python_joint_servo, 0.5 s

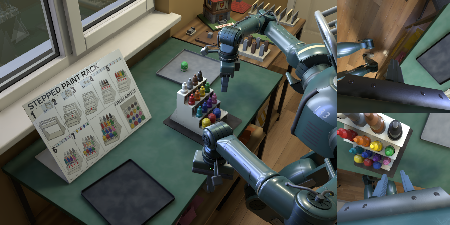R joints 96 74 -78 128 103 -102 63, 335 -286 907, 1 1 -100, -12 -99 -1, 35. L joints 113 42 -107 108 -74 84 -43, 429 163 883, 0 0 -100, 96 -27 0, 0. Torso joints 251. Base. Camera 564 838 1766, -1 -75 -66, -100 2 0
right.servo_j([1.683, 1.283, -1.358, 2.241, 1.795, -1.782, 1.108])
right.gripper.move(0.035)
left.servo_j([1.980, 0.730, -1.868, 1.892, -1.290, 1.461, -0.745])
left.gripper.move(0.000)
torso.move(0.251)
base.move(0.000, 0.000, 0.000)

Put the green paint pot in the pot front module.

right.servo_j([1.599, 1.469, -1.356, 2.000, 1.677, -1.782, 0.642])
